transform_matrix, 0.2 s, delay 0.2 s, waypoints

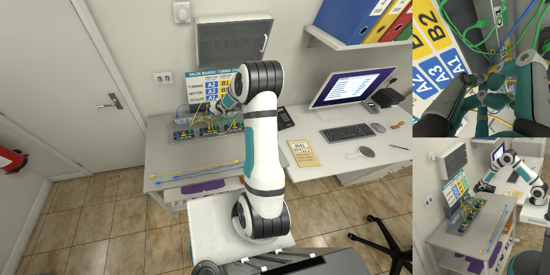R 765 -27 1026, 73 8 -68, -26 95 -18, 14, tips 0 -4 144, 26 -8 108, 16 21 108, -6 14 146, 20 7 93. Base. Camera 16 172 1732, 58 -12 -81, -20 -98 0
matrix: -0.632 -0.263 0.729 0.765 -0.307 0.949 0.076 -0.027 -0.711 -0.175 -0.681 1.026; gripper: 0.014; thumb: 0.000 -0.004 0.144; index: 0.026 -0.008 0.108; middle: 0.016 0.021 0.108; ring: -0.006 0.014 0.146; little: 0.020 0.007 0.093
base: 0.000 0.000 0.000

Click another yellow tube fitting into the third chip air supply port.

matrix: -0.593 -0.299 0.748 0.795 -0.334 0.936 0.109 -0.031 -0.733 -0.185 -0.655 0.974; thumb: 0.000 0.014 0.131; index: 0.026 -0.008 0.109; middle: 0.016 0.022 0.109; ring: 0.001 -0.005 0.134; little: 0.020 0.007 0.094
